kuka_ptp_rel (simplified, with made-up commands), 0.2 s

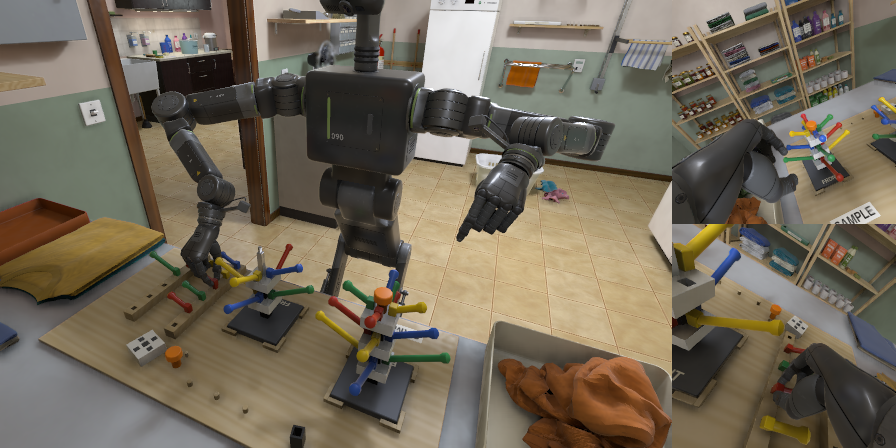R joints 76 60 -110 118 26 -50 94, 423 -220 60, 0 17 -98, 100 -7 -1, 1, tips 15 35 124, 16 57 125, 7 45 63, -10 42 57, -21 38 54. L joints 114 107 -104 136 80 -47 37, 356 332 311, 24 -34 -91, -97 0 -26, 18, tips 15 -24 124, 16 -70 125, 6 -44 74, -10 -40 66, -22 -39 60. Torso joints 373. Base. Camera 957 341 644, -79 -34 -50, -41 91 2

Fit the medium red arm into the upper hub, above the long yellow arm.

R: PTP_REL {A1 2.07, A2 0.88, A3 0.78, A4 1.96, A5 2.96, A6 -1.62, A7 -1.75}
R: GRIP(0.0)
L: PTP_REL {A1 -0.05, A2 -0.03, A3 -0.09, A4 -0.03, A5 -0.08, A6 0.09, A7 0.01}
L: GRIP(17.6)
